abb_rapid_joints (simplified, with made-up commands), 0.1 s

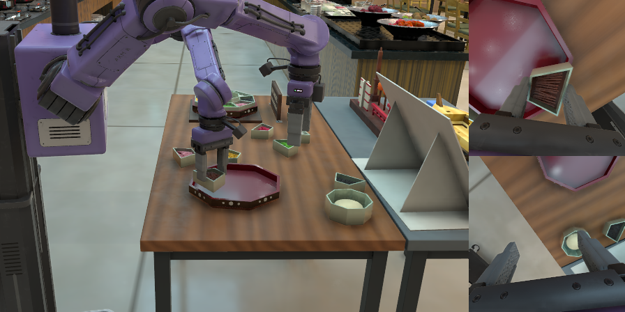R joints 143 28 29 88 115 85 -149, 550 -250 1028, 0 0 -100, 50 87 0, 94. L joints 107 0 68 96 84 79 5, 383 -94 872, 0 0 -100, -88 -47 0, 54. Torso joints 714. Base. Camera 175 -1286 1413, 20 90 -38, 98 -20 3
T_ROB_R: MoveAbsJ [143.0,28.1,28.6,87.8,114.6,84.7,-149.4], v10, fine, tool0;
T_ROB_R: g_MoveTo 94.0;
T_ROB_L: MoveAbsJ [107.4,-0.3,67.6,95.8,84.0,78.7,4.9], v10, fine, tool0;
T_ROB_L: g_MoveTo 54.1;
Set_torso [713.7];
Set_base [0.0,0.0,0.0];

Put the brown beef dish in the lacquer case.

T_ROB_L: MoveAbsJ [106.9,-0.5,67.3,95.6,83.7,78.3,5.2], v20, fine, tool0;
T_ROB_L: g_MoveTo 39.0;
